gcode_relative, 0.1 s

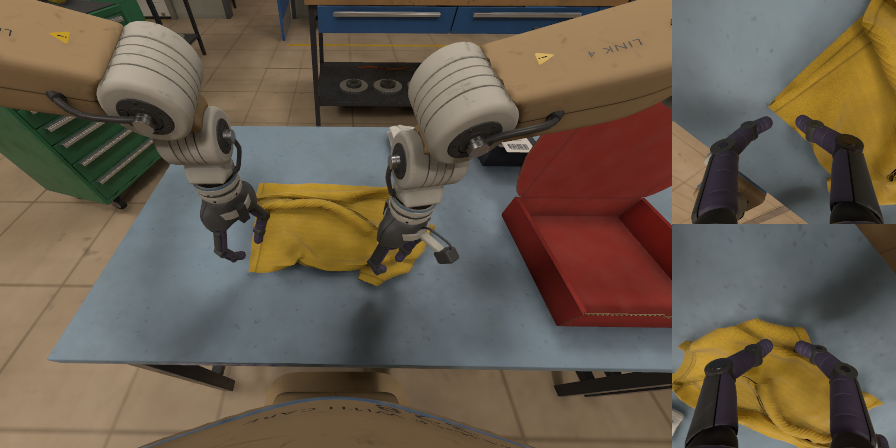R 339 -103 67, 0 0 -100, -56 83 0, 25, tips 0 -21 146, 0 20 146. L 371 166 74, 0 0 -100, 81 -59 0, 26, tips 0 22 146, 0 -21 147. Base. Head 0 52. Camera 105 0 484, 61 0 -79, 0 -100 0

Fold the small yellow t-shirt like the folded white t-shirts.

T1 G91 G1 X0.1 Y0.8 Z-2.4 A0.0 B0.2 C-0.7 S25.2
T2 G91 G1 X-0.8 Y-0.7 Z-2.1 A0.0 B0.1 C-3.8 S26.2
